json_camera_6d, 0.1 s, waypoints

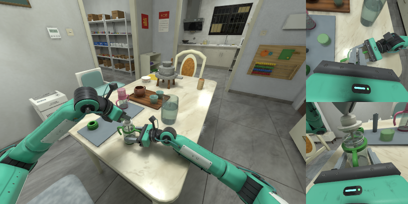R -123 171 592, -94 5 33, 26 -50 83, 65. L -124 72 534, 46 38 80, 73 36 -58, 7. Base. Camera 1264, 0 -85 -52
{"right": {"position": [-0.123, 0.171, 0.592], "rotation": [-0.205, -0.865, -0.458, 0.263, -0.499, 0.825], "gripper": 0.065}, "left": {"position": [-0.124, 0.072, 0.534], "rotation": [0.507, -0.855, 0.109, 0.729, 0.357, -0.584], "gripper": 0.007}, "base": [0.000, 0.000, 0.000]}

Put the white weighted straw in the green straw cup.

{"right": {"position": [-0.124, 0.171, 0.592], "rotation": [-0.209, -0.862, -0.462, 0.262, -0.505, 0.823], "gripper": 0.055}, "left": {"position": [-0.124, 0.077, 0.537], "rotation": [0.503, -0.858, 0.105, 0.732, 0.358, -0.580], "gripper": 0.003}, "base": [0.000, 0.000, -0.001]}
